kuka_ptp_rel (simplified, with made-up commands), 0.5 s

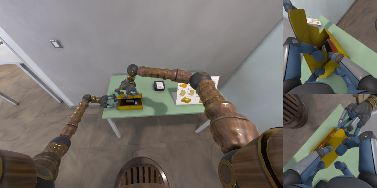R joints 22 78 -92 96 82 -73 73, 660 101 220, 0 29 -96, 100 0 0, 14, tips 0 0 178, 34 0 132, 0 34 132, -34 0 132. L joints 57 38 -69 68 105 -85 -9, 681 193 85, 0 -94 -35, -100 4 -9, 14, tips 0 -1 178, 34 0 132, 0 -34 132, -34 0 132. Torso joints 423. Base. Camera 114 -4 865, 66 -4 -75, -6 -100 0

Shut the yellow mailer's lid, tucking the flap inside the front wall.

R: PTP_REL {A1 -0.87, A2 -2.37, A3 -3.13, A4 -0.21, A5 -3.70, A6 0.86, A7 1.59}
R: GRIP(16.4)
R: SET_thumb({thumb_x 0.0, thumb_y -1.3, thumb_z 1.3})
L: PTP_REL {A1 -0.13, A2 0.06, A3 0.04, A4 -0.16, A5 0.06, A6 0.01, A7 -0.03}
L: GRIP(17.2)
L: SET_thumb({thumb_x 0.0, thumb_y 0.9, thumb_z 0.3})
